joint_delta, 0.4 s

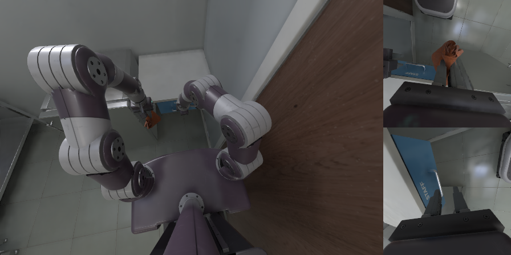R joints -23 23 68 61 -41 12 -27, 490 -42 166, 35 0 -94, -94 2 -35, 30. L joints -5 19 19 111 0 31 5, 405 161 305, 0 0 -100, 0 100 0, 11. Torso joints 679. Base. Camera 3 -10 920, 42 -8 -90, -18 -98 0

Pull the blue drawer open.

R495710594130331514664500 L500501500499500501501496 B500500500
